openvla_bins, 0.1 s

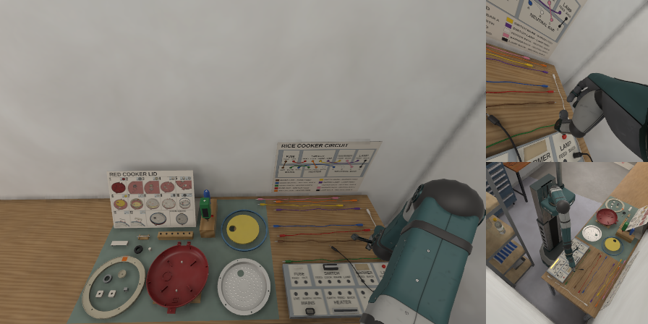R 529 329 928, 6 63 77, 67 -60 44, 12, tips 18 28 107, 17 67 108, 6 43 74. Base. Camera 1026, 0 -75 -66

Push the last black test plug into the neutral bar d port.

124 133 139 132 127 141 32 128 128 128 128 128 128 128 128 128 128 128 128
